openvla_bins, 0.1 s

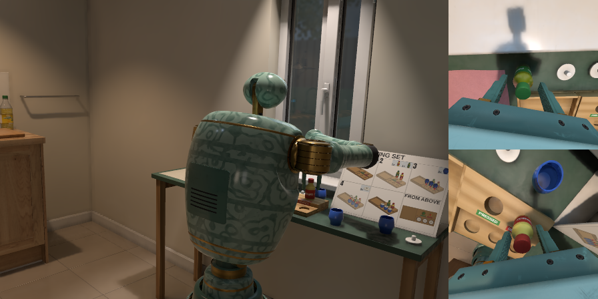R 380 164 1714, -4 98 17, 100 3 3, 52. L 225 104 2024, -4 98 18, 53 17 -83, 65. Base. Camera 1314, 3 -98 -17

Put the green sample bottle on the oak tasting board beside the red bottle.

132 120 114 126 132 128 135 128 133 129 128 128 128 150 128 128 128
